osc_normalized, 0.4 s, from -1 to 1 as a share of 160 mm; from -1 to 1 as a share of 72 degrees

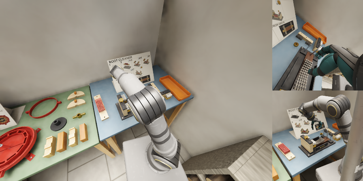R 467 41 169, 8 1 -100, -4 -100 -1, 46, tips 13 10 105, 20 68 105, 5 68 105. Base. Camera 17 141 658, 66 -16 -74, -23 -97 0

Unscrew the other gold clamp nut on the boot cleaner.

[-0.219, 0.475, 0.037, 0.000, 0.043, -0.062, -0.13, 0.000, 0.000, 0.000, 0.000, 0.000, 0.000, 0.000, 0.000, 0.000, 0.000, 0.000, 0.000]
